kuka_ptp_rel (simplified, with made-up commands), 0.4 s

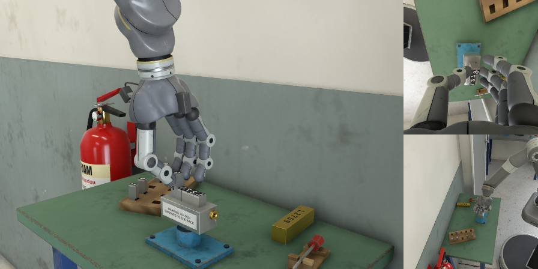R joints -43 20 -13 127 0 28 -6, 454 230 136, 14 5 -99, 91 39 15, 14, tips 0 -9 173, 30 34 178, 0 28 178, -30 34 178. Torso joints 863. Camera 244 -449 377, 35 91 -23, 93 -37 0

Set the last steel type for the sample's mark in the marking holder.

PTP_REL {A1 1.22, A2 2.81, A3 1.29, A4 0.21, A5 2.11, A6 -3.51, A7 -0.13}
GRIP(0.0)
